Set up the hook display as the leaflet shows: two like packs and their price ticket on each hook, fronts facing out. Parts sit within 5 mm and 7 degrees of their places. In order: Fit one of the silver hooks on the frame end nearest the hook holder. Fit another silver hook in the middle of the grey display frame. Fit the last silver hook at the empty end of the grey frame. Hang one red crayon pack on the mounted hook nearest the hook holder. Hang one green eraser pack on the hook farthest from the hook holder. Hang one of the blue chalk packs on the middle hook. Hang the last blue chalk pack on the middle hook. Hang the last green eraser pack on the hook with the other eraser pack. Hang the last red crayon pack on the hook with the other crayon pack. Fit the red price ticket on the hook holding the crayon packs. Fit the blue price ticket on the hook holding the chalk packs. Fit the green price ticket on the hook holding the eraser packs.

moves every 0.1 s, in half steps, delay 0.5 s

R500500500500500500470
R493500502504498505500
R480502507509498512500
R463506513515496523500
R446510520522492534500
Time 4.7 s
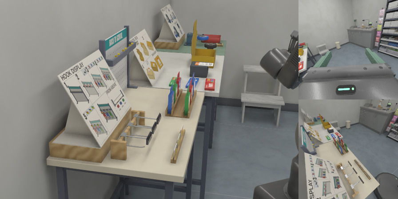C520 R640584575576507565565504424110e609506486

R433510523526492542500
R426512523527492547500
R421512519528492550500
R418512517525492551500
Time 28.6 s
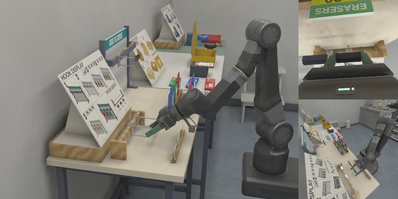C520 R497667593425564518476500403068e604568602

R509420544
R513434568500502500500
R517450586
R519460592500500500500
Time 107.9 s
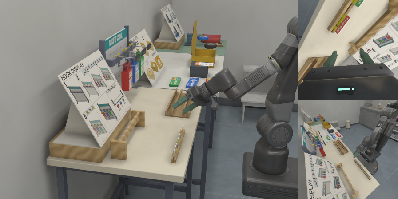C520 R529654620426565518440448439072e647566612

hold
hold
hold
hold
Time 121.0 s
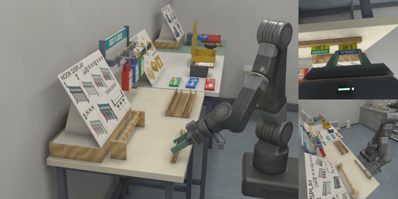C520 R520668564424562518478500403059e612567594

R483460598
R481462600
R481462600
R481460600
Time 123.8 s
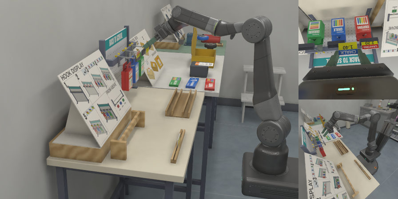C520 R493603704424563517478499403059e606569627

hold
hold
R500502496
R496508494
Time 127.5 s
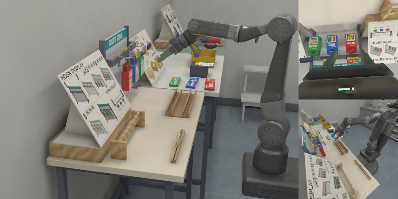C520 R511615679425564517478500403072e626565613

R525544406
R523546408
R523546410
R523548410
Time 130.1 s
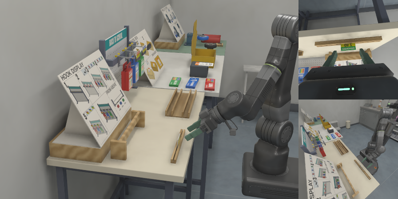C520 R535666584425564517477500403072e631564610

R464522508
R458526509
R464522510500500500493
R478514506
R490506502
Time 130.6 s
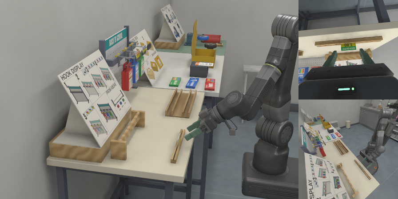C520 R534666584425564517477500403072e631564610

hold
R500498500500500500493
hold
R500500500500500500493
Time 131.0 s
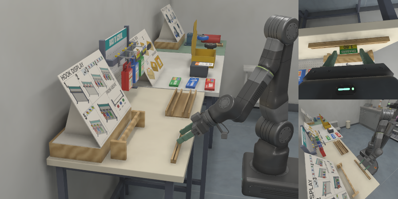C520 R527670586425564518477500403072e622565605

R500500502
hold
hold
hold
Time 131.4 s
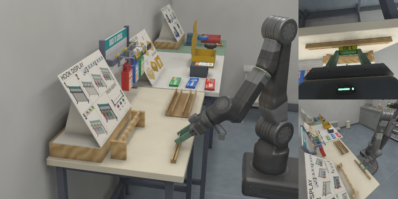C520 R525672586425564518477500403059e620565604

R500476500
R500450502
R500428516
R496420532
R491428556
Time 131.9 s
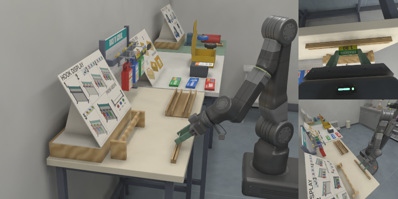C520 R525671586425564518477500403059e620565604

R487440578
R485448590502500498500
R483452594
R483454594500502498500
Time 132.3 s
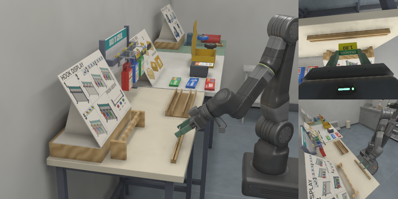C520 R525662587425564517477500403059e628565609

R483454594
R483454596
R483456598
R483458598502502498500
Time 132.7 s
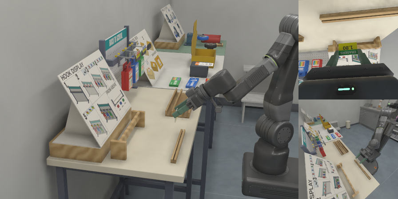C520 R523648602426565517478500402059e642565614

R483460598
R483462600
R483464602
R481464602
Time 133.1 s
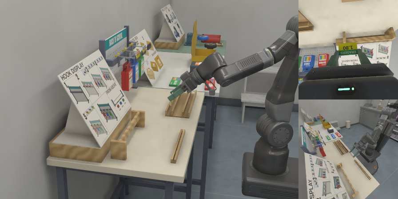C520 R519638623426565516478499403059e647566612

R481466600
R483468600
R483468600
R483468600
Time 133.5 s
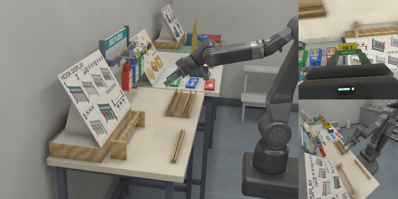C520 R516630641426566517478499403059e644565609

R483470600
R483470600502500502500
R483470600
R483470600
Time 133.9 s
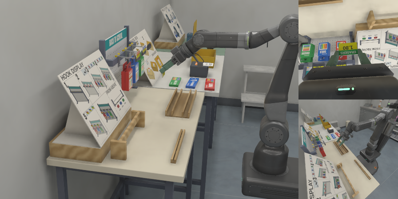C520 R512622666427566517477500403059e633564609

R483470600
R483470598500502502500
R483470598
R483468598500500502500
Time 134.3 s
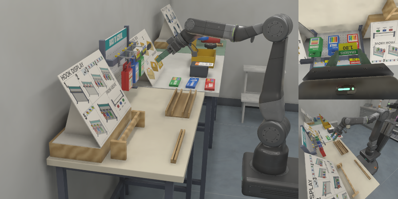C520 R508615688426566517477500403059e621565616

R483468598
R483470596502500502500
R485472592
R487476572
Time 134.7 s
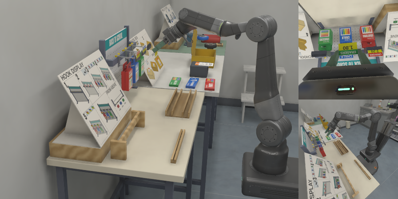C520 R505609710426565517477500403059e609568629

R491482548
R498488522
hold
R502496498500500502500
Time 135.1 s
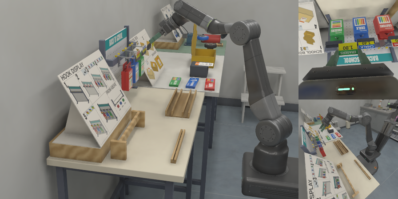C520 R501603729426565517477500403059e597576645

hold
hold
hold
hold
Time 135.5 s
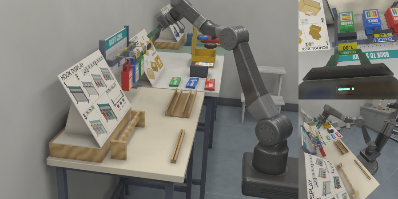C520 R499599744426565517477500403059e591584656

R502498494
R502496492
hold
hold
hold
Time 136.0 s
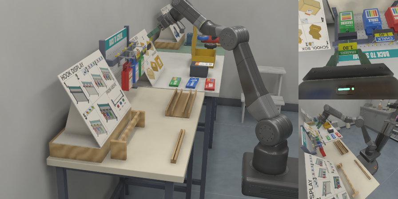C520 R499599744425564517477500403059e591584656

R498506500
R494514502
R494520500
R498520498
R498516498
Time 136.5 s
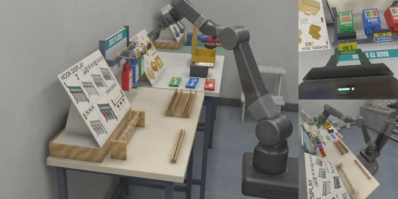C520 R499598743425564517477500403059e591583656

R496512498
R496512498
R500514498
R500516498
